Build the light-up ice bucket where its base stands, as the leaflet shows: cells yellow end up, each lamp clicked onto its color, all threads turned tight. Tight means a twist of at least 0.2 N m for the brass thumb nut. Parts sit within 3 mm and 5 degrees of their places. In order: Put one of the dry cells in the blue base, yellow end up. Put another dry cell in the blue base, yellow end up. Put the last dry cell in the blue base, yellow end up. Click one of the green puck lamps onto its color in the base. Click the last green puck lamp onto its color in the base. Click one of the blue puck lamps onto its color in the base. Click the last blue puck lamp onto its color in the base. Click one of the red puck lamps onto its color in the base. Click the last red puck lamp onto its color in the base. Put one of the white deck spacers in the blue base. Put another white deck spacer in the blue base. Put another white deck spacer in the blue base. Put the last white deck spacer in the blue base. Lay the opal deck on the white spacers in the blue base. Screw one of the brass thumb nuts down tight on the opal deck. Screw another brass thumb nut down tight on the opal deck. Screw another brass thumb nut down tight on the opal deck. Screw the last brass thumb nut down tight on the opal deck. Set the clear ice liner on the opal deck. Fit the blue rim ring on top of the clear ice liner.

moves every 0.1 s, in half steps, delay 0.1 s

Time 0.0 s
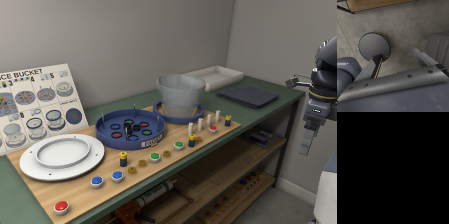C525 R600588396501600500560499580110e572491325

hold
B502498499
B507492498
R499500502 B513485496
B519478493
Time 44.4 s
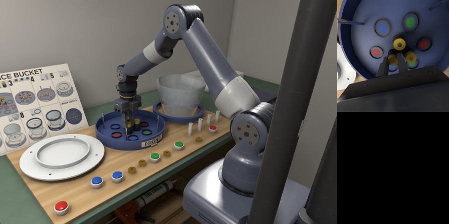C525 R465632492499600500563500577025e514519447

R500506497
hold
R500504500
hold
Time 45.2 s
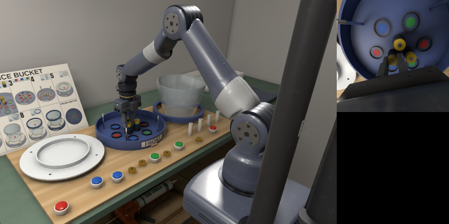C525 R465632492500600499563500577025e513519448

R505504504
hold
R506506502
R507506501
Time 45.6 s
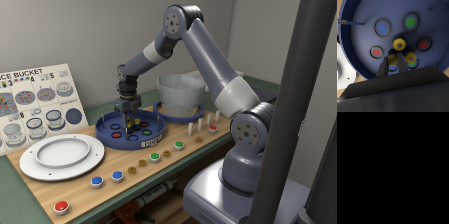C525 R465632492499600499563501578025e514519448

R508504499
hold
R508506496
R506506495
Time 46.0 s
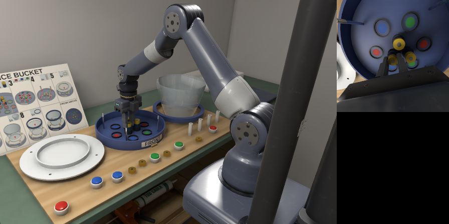C525 R465632492499600500563501578025e514519447

R505506494
R503506492
R502506491
R501506493
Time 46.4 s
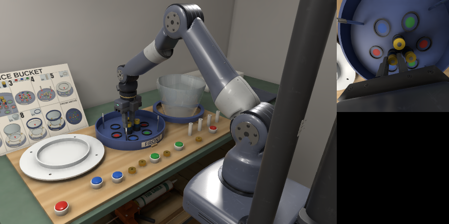C525 R465632492499600501563500578025e514518447

R499504492
R496506492
hold
R495504494
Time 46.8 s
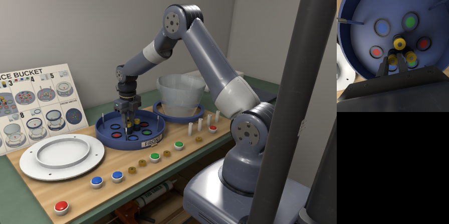C525 R465632492500600501563499578025e513519447

R494504495
R492506497
R494506498
R497504500
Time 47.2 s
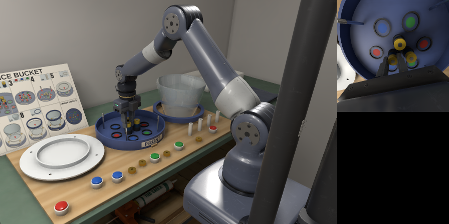C525 R465632492501600500563499578025e513519447

R500504500
R503504500
R504506501499498502500
hold
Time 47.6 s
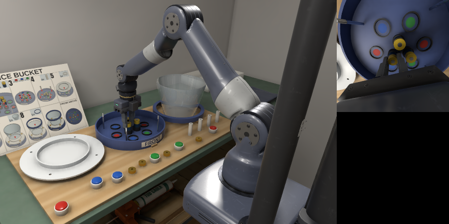C525 R465632492500600500563500578025e513519447

R506504499
hold
R504506501
hold
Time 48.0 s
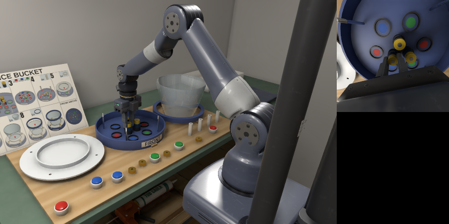C525 R465632492499600500562501578025e514519447

R505506504
R506506505
R508504506
R508506506
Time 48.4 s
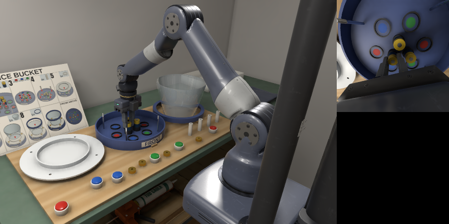C525 R465632492499600499562501578025e514519448

R509506505
R511506506
R512504507
R514506505
R510506503501502498500
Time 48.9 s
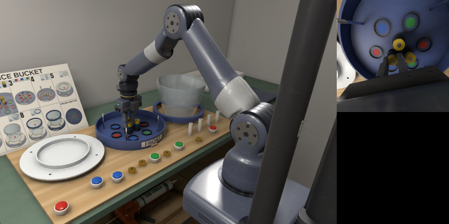C525 R465632492499600499562502578025e514519448

R507506501500502500500
R506506499499500502500
R504504498
R502502497498500499500
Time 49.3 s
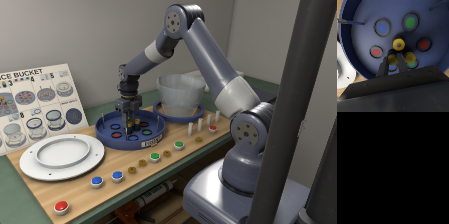C525 R465632492497600499563503578025e514519448

R501500496
hold
R500504497
R501504498
R502504497499498502500
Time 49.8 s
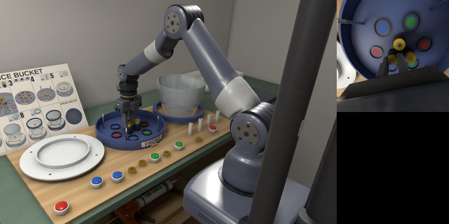C525 R465632492499600499563502578025e514519448

R504504495
R505506494
hold
R506504492
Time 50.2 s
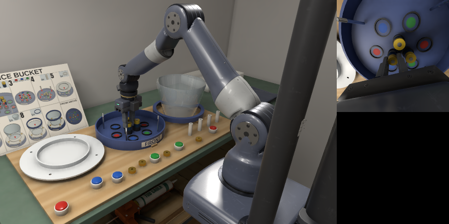C525 R465632492498600499562502578025e514519448

R506506489
R507506488
R505506486
R507506485
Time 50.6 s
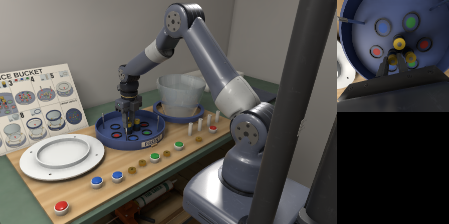C525 R465632492497600500562502579025e514518447

R505506491498500499500
R504508495500500497500
R501506498
R502502501
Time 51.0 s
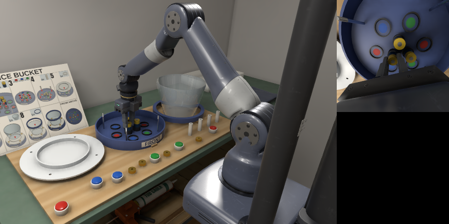C525 R465632492498600501562500579025e514518447

R500500503499500502500
R502500504
R502502504
R502504501
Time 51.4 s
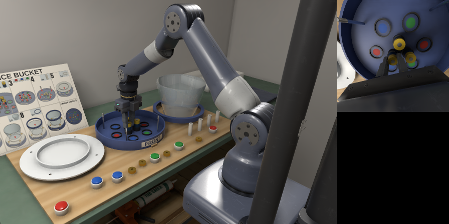C525 R465632492498600500562501579025e514519447

R494504501
R490504500
R490504503
R494504501
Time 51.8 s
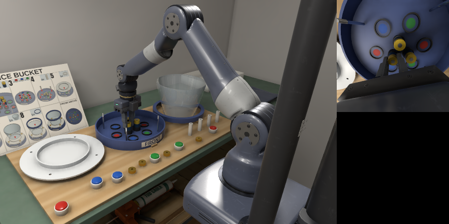C525 R465632492500600500562500578025e513519447

R497504500
R500504500
hold
hold
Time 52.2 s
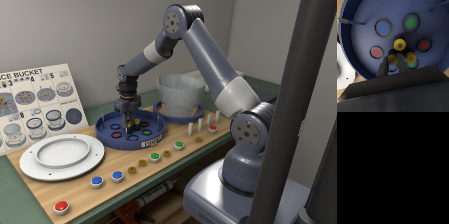C525 R465632492499600501562500579025e514519447

hold
R497504500
R495504504
R492504504
R491504505
R489504507
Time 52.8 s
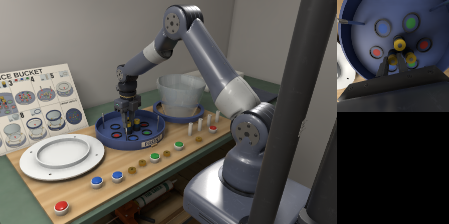C525 R465632492500600500562501578025e513519448

R490502510
R492500507
R496498505
R500496503
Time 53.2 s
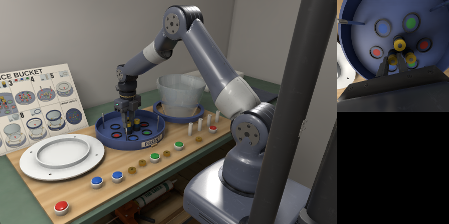C525 R465632492499600499562501579025e513520448

R503498500
R504502498503498502500
R503504500502498501500
R503506500
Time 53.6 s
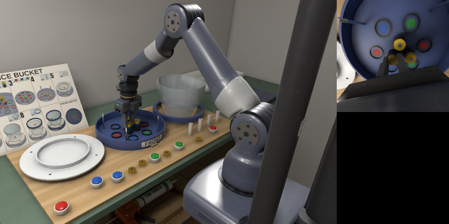C525 R465632492498600501561501579025e514518447

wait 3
R503504500
hold
R504504501
R506506502
R508506503
R509504502
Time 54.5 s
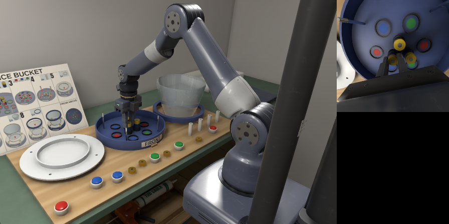C525 R465632492497600501561501579025e514518447

R510504503
R512506504
R513506503
R516506502
